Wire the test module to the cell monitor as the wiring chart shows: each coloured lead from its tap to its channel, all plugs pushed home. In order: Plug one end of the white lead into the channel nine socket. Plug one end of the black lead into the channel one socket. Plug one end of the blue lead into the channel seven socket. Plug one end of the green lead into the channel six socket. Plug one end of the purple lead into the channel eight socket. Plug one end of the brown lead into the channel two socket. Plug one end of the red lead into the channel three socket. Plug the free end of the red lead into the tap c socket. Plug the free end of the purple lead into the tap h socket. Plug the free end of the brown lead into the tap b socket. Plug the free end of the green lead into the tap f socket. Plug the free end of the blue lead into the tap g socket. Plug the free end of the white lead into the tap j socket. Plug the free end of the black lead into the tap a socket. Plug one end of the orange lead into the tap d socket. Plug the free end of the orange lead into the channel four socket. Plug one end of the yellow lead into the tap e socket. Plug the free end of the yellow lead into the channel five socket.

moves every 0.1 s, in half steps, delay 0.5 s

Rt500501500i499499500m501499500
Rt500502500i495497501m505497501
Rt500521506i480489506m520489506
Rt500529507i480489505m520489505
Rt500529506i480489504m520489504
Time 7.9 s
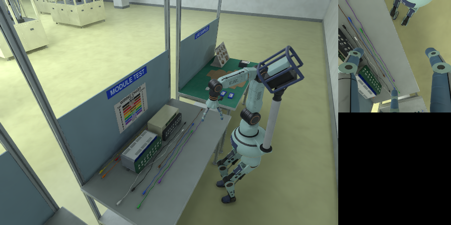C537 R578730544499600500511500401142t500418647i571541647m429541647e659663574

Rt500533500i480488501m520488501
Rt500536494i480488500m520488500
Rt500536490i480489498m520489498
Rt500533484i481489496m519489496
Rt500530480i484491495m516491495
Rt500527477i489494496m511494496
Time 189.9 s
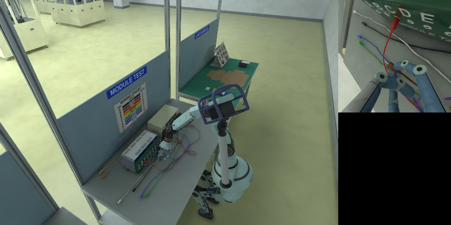C537 R482816516465580452546560565018t500528600i511501643m489501643e569711539

R494500487496530506500
R492500486496536506500
R489500485496536506500
R489500485498536505500
R488500483500536504500
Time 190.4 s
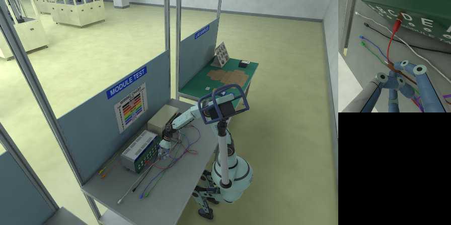C537 R481814516464580452547560564018t500528600i511501643m489501643e571710539

R488500481500536504500
R486500482500536504500
R483498481501536502500
R483498481501538497500
R480498480503538497500
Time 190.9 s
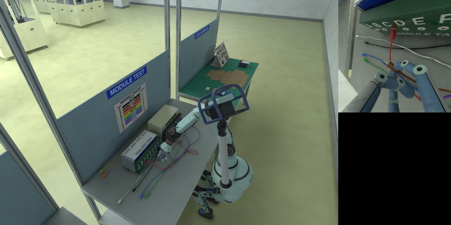C537 R478814512446576464562565544018t500528600i511501643m489502643e575708536

R480498480503536497500
R478496479500536496500
R479496481499536494500
R479498481500536491500
R479500481500534489500
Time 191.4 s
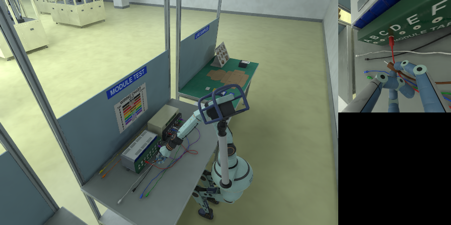C537 R474814508436576485573565520018t500528600i511501643m489502643e576707532

R479500481498534490500
R479498483498534490500
R478500484495534489500
R476502484494534487500
R477502488494534485500
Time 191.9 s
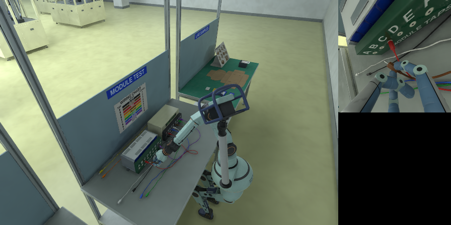C537 R469813504440580506580560495018t500528600i511501643m489502643e570710527

R478504490492532486500
R474514496493524490500
R470526502497514493500
R472532506499506498500
R476530510500502500500
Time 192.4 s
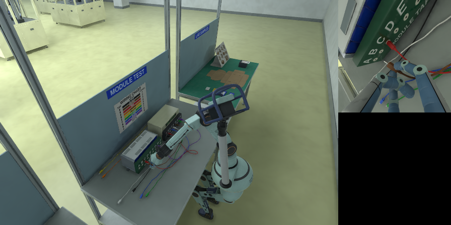C537 R463814500454587520580550466018t500528600i511501643m489502643e560715520

R488518507
hold
R500502500
hold
hold
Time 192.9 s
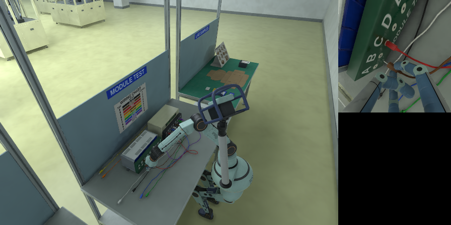C537 R457820499464591522577542452018t500528600i511501643m489502643e550723516

hold
hold
hold
R493496505498504496500
R488496507495508493500
R489498505
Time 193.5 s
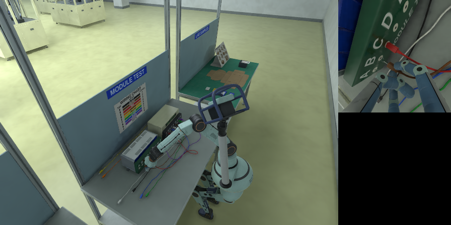C537 R456821500464590522577543452018t500528600i511501643m489502643e549725516

R493498503
R493500505
R492500506
hold
R498500501
hold
